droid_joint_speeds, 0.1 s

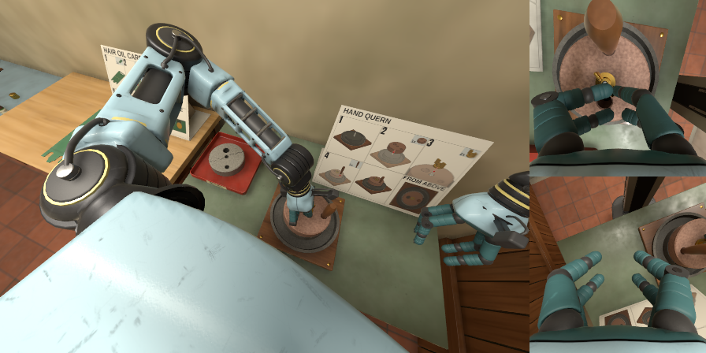R joints 101 52 -103 106 -64 97 147, 375 -205 251, -42 4 -91, 8 100 1, 41, tips 19 -29 131, 19 29 131, -19 29 131, -19 -28 131. L joints 96 42 -120 133 -112 50 -61, 322 52 129, 7 -31 -95, -92 -38 5, 0, tips 1 -1 132, 19 -13 106, -19 -12 105, -19 13 106. Torso joints 742. Base. Head 37 60. Camera 107 39 645, 40 31 -86, 60 -80 0

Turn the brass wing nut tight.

[0.00, -0.01, 0.00, 0.00, 0.00, 0.00, 0.00, 0.63, 0.000, 0.000, 0.000, 0.000, 0.000, 0.000, 0.000, 0.000, 0.000, 0.000, 0.000, 0.000, 0.02, 0.07, -0.01, -0.09, 0.12, -0.04, -0.21, 1.00, -0.002, 0.009, 0.012, 0.000, 0.000, 0.000, 0.000, 0.000, 0.000, 0.000, 0.000, 0.000, 0.000, 0.000, 0.000, 0.00, 0.00, 0.00]
